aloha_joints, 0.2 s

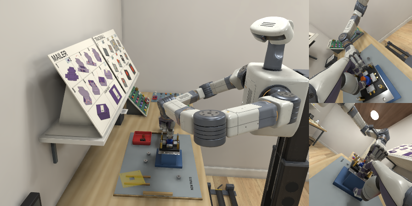R joints 43 48 -63 96 133 -48 -84, 469 -69 932, 0 59 -81, -1 81 59, 37, tips 15 21 125, 23 71 125, 6 74 126, -10 40 66, -21 39 60. L joints 90 37 -98 105 104 -48 -28, 470 19 995, 0 0 -100, -1 100 0, 4, tips 15 -33 124, 16 -60 125, 7 -45 65, -10 -42 58, -22 -41 53. Torso joints 740. Base. Camera 471 1118 1579, 6 -93 -36, -100 -8 2
[1.563, 0.638, -1.717, 1.840, 1.817, -0.835, -0.483, 0.05, 0.015, -0.033, 0.124, 0.016, -0.060, 0.125, 0.007, -0.045, 0.065, -0.010, -0.042, 0.058, -0.022, -0.041, 0.053, 0.756, 0.845, -1.093, 1.678, 2.328, -0.843, -1.469, 0.38, 0.015, 0.021, 0.125, 0.023, 0.071, 0.125, 0.006, 0.074, 0.126, -0.010, 0.040, 0.066, -0.021, 0.039, 0.060, 0.740, 0.000, 0.000, 0.000]

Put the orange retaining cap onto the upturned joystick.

[1.561, 0.637, -1.715, 1.832, 1.822, -0.839, -0.492, 0.00, 0.016, -0.038, 0.122, 0.016, -0.055, 0.124, 0.007, -0.045, 0.064, -0.011, -0.042, 0.057, -0.021, -0.041, 0.052, 0.761, 0.839, -1.110, 1.666, 2.308, -0.841, -1.458, 0.23, 0.015, 0.020, 0.125, 0.023, 0.071, 0.126, 0.006, 0.061, 0.123, -0.010, 0.040, 0.066, -0.021, 0.039, 0.060, 0.740, 0.000, 0.000, 0.000]
